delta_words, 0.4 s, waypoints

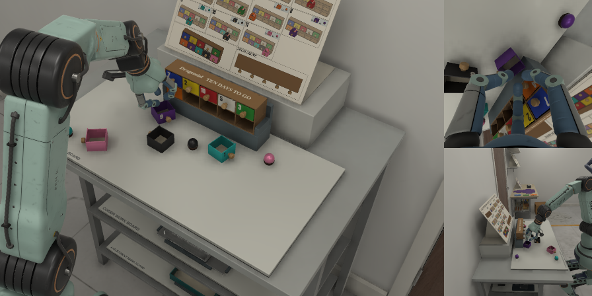R -131 847 1048, 25 89 38, 51 -45 73, 17, tips 0 -17 146, 14 8 145, -14 8 145. Base. Camera 1732, 2 70 72, 100 -3 0

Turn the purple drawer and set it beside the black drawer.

R left 22 down 8 away 5 tipnear 13 cw 8 tipleft 5 open 4t500499501i502501501m498501502 B500500500
